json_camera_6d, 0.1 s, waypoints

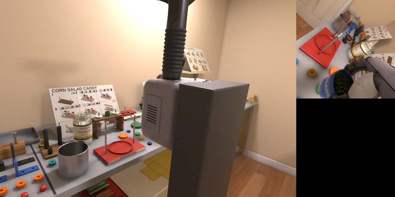R -3 63 1011, -7 97 23, -85 6 -52, 47, tips 13 9 105, 20 68 105, 5 69 105, -8 36 48. Base. Camera 1317, 6 -97 -23
{"arm": {"position": [-0.003, 0.063, 1.011], "rotation": [0.519, 0.232, -0.823, -0.852, 0.060, -0.521], "gripper": 0.047, "thumb": [0.013, 0.009, 0.105], "index": [0.020, 0.068, 0.105], "middle": [0.005, 0.069, 0.105], "ring": [-0.008, 0.036, 0.048]}, "base": [0.000, 0.000, 0.000]}

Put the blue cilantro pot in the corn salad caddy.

{"arm": {"position": [0.039, 0.045, 1.028], "rotation": [0.442, 0.235, -0.866, -0.894, 0.040, -0.446], "gripper": 0.033, "thumb": [0.013, 0.024, 0.103], "index": [0.019, 0.061, 0.104], "middle": [0.005, 0.061, 0.104], "ring": [-0.008, 0.036, 0.047]}, "base": [0.000, 0.000, 0.000]}
